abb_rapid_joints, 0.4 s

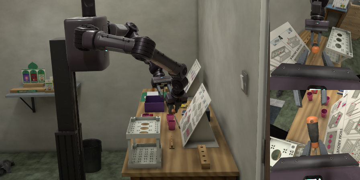R joints 82 24 -114 80 -42 23 -140, 476 -1 203, -18 50 -85, 94 35 0, 26. L joints 83 65 -123 115 -6 8 -120, 442 95 273, 28 -77 -58, -94 -34 0, 48. Torso joints 933. Base. Camera 460 -1912 787, -9 97 -23, 100 8 -5
T_ROB_R: MoveAbsJ [82.3,24.2,-114.2,80.1,-41.6,22.9,-139.9], vmax, fine, tool0;
T_ROB_R: g_MoveTo 25.5;
T_ROB_L: MoveAbsJ [83.0,65.4,-122.9,115.2,-6.0,8.3,-120.0], vmax, fine, tool0;
T_ROB_L: g_MoveTo 48.4;
Set_torso [932.8];
Set_base [0.0,0.0,0.0];

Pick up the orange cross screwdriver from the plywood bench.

T_ROB_R: MoveAbsJ [82.3,24.2,-114.2,80.0,-41.6,22.9,-139.9], vmax, fine, tool0;
T_ROB_R: g_MoveTo 0.0;
T_ROB_L: MoveAbsJ [80.1,61.0,-122.2,113.5,-3.6,4.5,-119.4], vmax, fine, tool0;
Set_base [0.0,0.1,0.0];
